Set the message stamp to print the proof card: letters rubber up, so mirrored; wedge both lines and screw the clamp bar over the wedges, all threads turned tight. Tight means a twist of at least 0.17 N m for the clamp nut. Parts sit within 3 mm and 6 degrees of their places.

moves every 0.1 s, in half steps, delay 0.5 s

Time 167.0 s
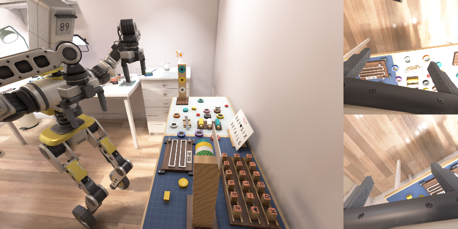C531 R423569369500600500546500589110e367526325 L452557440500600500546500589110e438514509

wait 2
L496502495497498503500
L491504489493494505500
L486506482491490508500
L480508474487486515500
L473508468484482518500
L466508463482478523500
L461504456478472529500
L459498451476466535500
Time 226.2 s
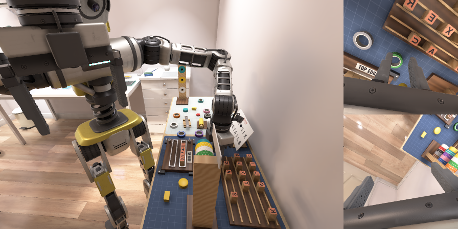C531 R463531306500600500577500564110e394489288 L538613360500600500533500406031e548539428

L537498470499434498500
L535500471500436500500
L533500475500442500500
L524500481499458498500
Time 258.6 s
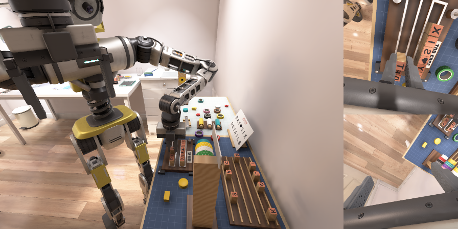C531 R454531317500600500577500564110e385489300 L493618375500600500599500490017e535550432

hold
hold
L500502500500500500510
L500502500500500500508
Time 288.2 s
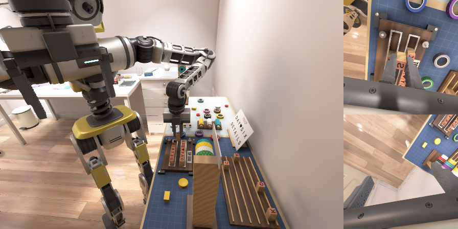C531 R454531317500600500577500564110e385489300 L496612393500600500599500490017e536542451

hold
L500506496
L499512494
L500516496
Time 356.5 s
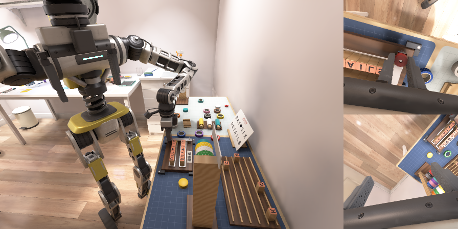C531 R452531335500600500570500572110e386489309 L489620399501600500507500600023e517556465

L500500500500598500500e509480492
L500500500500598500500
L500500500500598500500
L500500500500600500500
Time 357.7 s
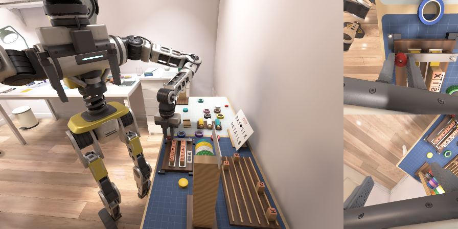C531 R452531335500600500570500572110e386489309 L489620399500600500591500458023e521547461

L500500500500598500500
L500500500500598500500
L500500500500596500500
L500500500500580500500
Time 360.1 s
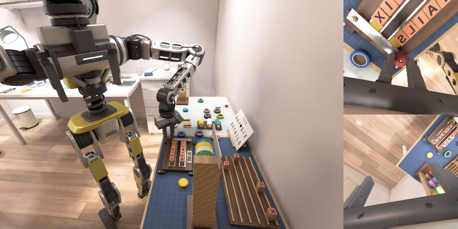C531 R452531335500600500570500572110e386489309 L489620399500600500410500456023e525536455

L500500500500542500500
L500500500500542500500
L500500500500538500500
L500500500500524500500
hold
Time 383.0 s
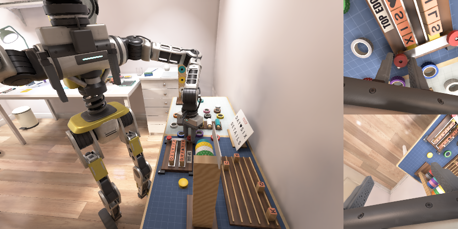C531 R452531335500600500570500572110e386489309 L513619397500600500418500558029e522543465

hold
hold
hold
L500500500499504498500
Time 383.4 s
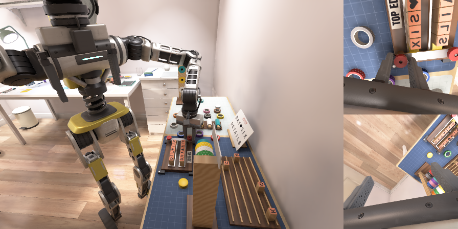C531 R452531335500600500570500572110e386489309 L513619396500600500411500545029e522543465

L500500500499524498500e503492497
L500500500500548500500
L500500500500572500500
L500500500500592500500
L500500500500600500500
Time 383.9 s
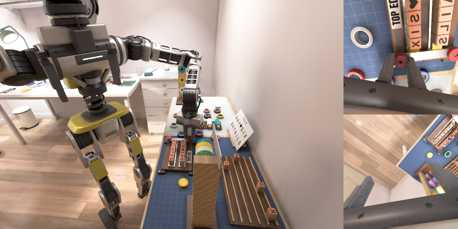C531 R452531335500600500570500572110e386489309 L513619396500600500411500546024e522543465

L500500500500600500500e505484496
L500500500500600500500
L500500500500602500500
L500500500500602500500
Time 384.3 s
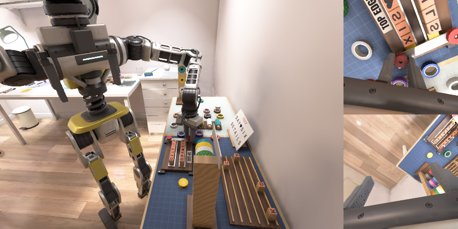C531 R452531335500600500570500572110e386489309 L513619396500600500446500584024e523542464

L500500500500600500500
L500500500500600500500e503488492
L500500500500602500500
L500500500500602500500
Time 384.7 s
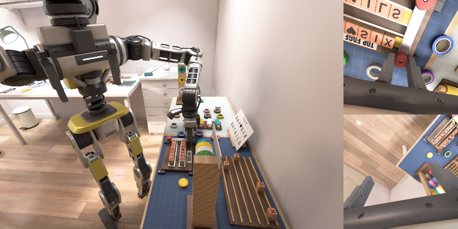C531 R452531335500600500570500572110e386489309 L513619396500600500520500598024e523539463

L499500498500600500500
L499500498500600500500
L499500498500602500500e503488497
L499500498500602500500
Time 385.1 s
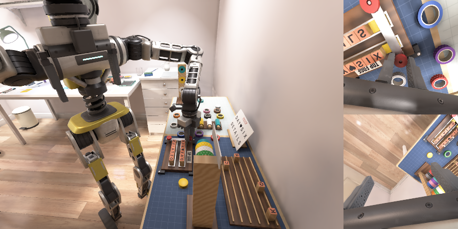C531 R452531335500600500570500572110e386489309 L513619397500600500582500557024e524537463

L499500498500600500500
L499500498500600500500e503488497
L499500498500602500500
L499500498500602500500
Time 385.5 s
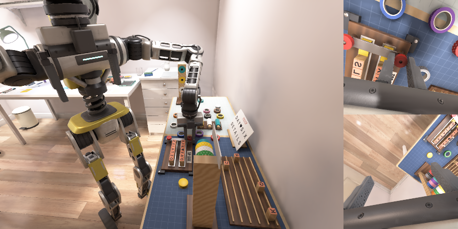C531 R452531335500600500570500572110e386489310 L513619397500600500599500483024e524536462

L499500498500600500500
L499500498500600500500e502488495
L497500499500602500500
L497500499500602500500
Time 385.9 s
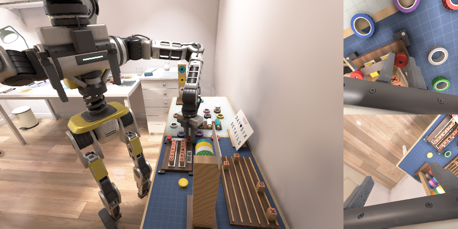C531 R452531335500600500570500572110e386489309 L513619397500600500559500419024e525534461

L498500501500602500500
L498500501500600500500e501490493
L498500501500600500500
L500500500500602500500
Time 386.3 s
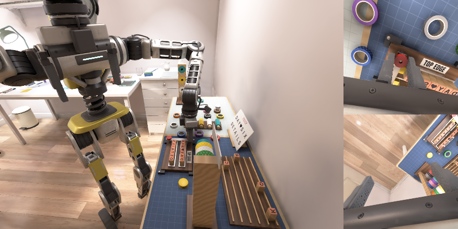C531 R452531335500600500570500572110e386489309 L513620396500600500486500401024e525532460

L500500500500598500500
L500500500500582500500e501488493
L500500500500560500500
L500500500500532500500
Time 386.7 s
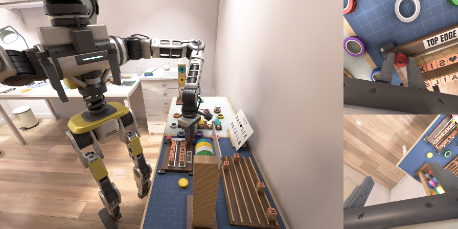C531 R452531335500600500570500572110e386489309 L513620396500600500421500439024e525530459

L500500500500512500500
L500500500500502500500
hold
L500500500500500500510
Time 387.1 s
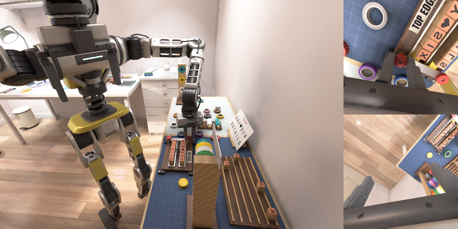C531 R452531335500600500570500572110e386489309 L513620396500600500400500492024e525529458

L500500500500500500505
L500500500500496500500
L500500500500476500500
L500500500500452500500
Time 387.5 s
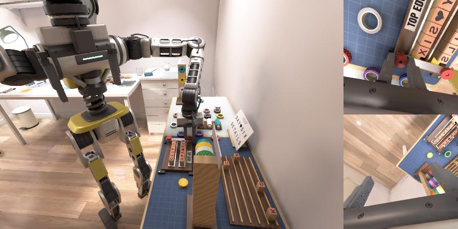C531 R452531335500600500570500572110e386489309 L513620396500600500400500501024e525528458

L500500500500426500500
L500500500500408500500
L500500500500400500500
L501500502500400500500e500504504
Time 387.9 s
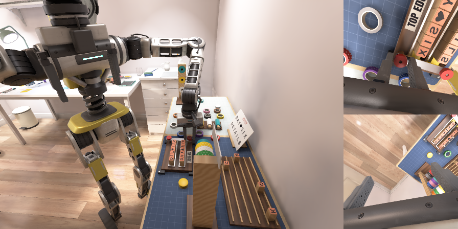C531 R452531335500600500570500572110e386489309 L513620396500600500400500494029e525529458

L501500502500400500500
L500498500500398500500
L500500500500398500500
L500500500500400500500e499506503
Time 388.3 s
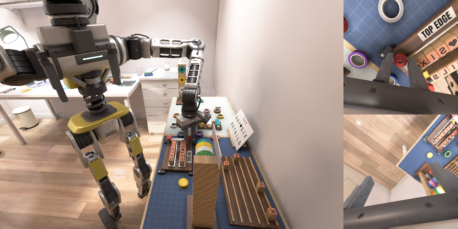C531 R452531335500600500570500572110e386489309 L513620396500600500425500434029e525531459

L500500500500400500500
L500500500500400500500
L500502500500400500500e499506503
L500500500500398500500
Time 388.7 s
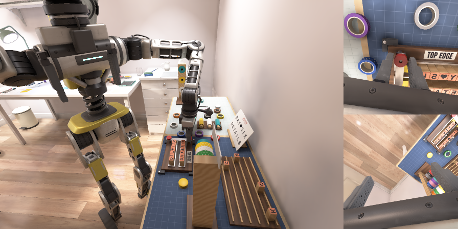C531 R452531335500600500570500572110e386489310 L513619397500600500492500400029e525533460

L500500500500398500500
L500500500500400500500
L500500500500400500500e499506503
L500500500500400500500
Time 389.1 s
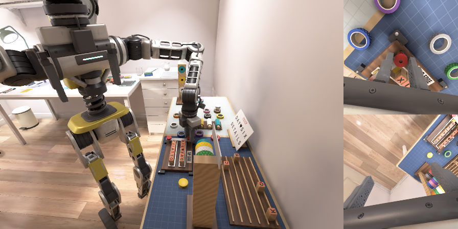C531 R452531335500600500570500572110e386489309 L513619397500600500563500423029e525534461

L500500500500400500500
L500500500500398500500
L500500500500398500500e499504503
L500500500500400500500
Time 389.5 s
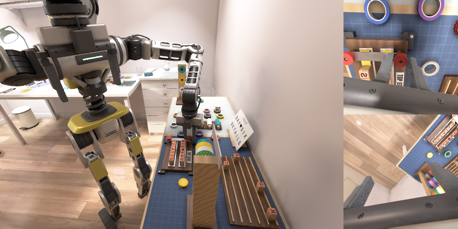C531 R452531335500600500570500572110e386489309 L513619396500600500598500479029e524536462

L499500498498400501500
L500500500498398501500
L500500500500400500500e499506503
L500500500500400500500
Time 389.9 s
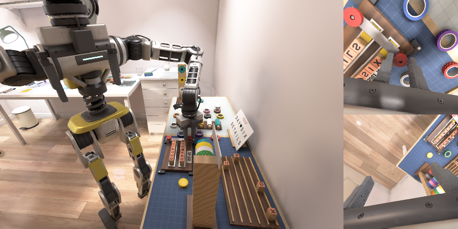C531 R452531335500600500570500572110e386489309 L513619397500600500579500561029e524538463

L500500500500400500500
L500500500500398500500
L500500500500398500500e498504501
L500500500500402500500
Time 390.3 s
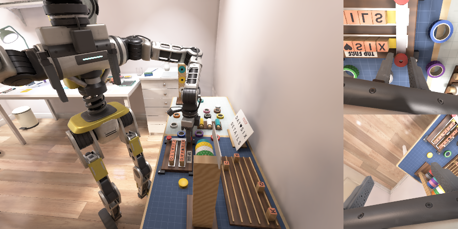C531 R452531335500600500570500572110e386489309 L513620396500600500514500599029e523540464

L500500500500420500500
L500502500500440500500
L500500500500466500500
hold
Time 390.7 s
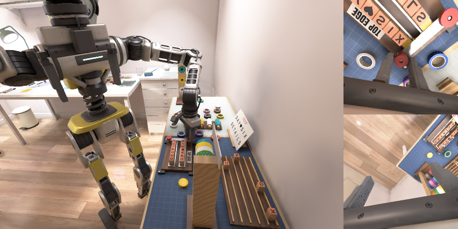C531 R452531335500600500570500572110e386489310 L513619396500600500441500580029e523542464

hold
L500500500500500500471
hold
hold
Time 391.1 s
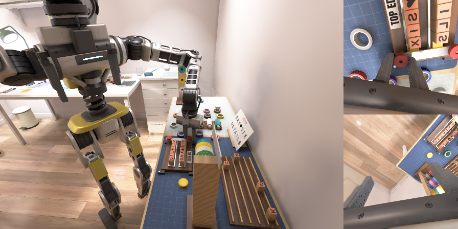C531 R452531335500600500570500572110e386489309 L513619396500600500411500545029e522543465

hold
L500500500500506500500
L500500500500524500500
L500500500500548500500
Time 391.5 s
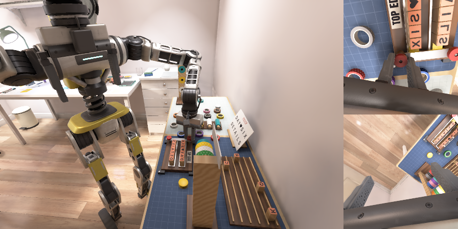C531 R452531335500600500570500572110e386489309 L513619396500600500410500544024e522543465

L500500500500574500500e505486496
L500500500500592500500
L500500500500598500500
L500500500500600500500
L500500500500602500500
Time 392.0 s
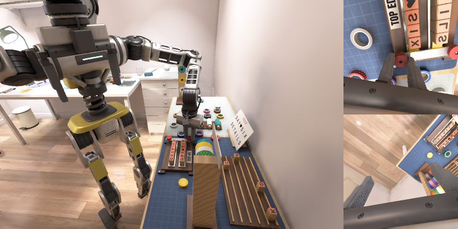C531 R452531335500600500570500572110e386489309 L513619396500600500417500556024e522543465

L500500500500602500500e503490497
L500500500500600500500
L500500500500600500500
L500500500500602500500e503488492
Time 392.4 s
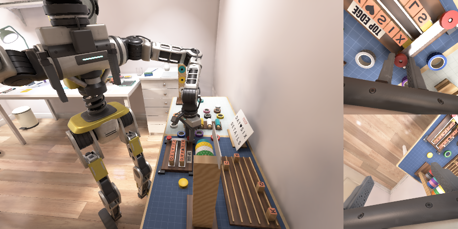C531 R452531335500600500570500572110e386489309 L513619396500600500463500593024e523541464

L500500500500602500500
L500500500500600500500
L500500500500600500500
L500500500500602500500e503486492
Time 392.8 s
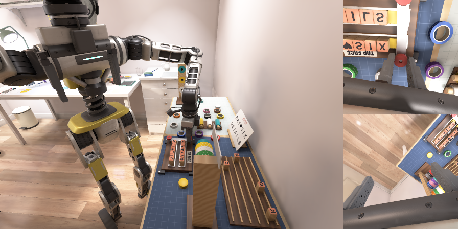C531 R452531335500600500570500572110e386489309 L513619396500600500538500592024e523539463

L500500500500602500500
L500500500500600500500
L500500500500600500500
L500500500500600500500
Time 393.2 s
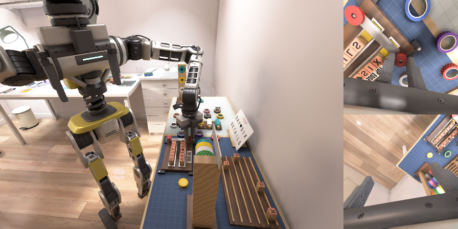C531 R452531335500600500570500572110e386489309 L513619397500600500592500540024e524537462

L500500500500602500500e502490495
L500500500500602500500
L500500500500600500500
L500500500500600500500
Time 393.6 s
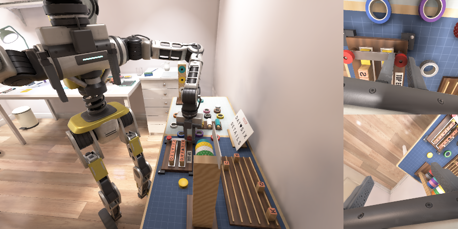C531 R452531335500600500570500572110e386489309 L513620397500600500593500464024e524535461

L500500500500602500500e502488495
L500500500500602500500
L500500500500600500500
L500500500500600500500e501490493
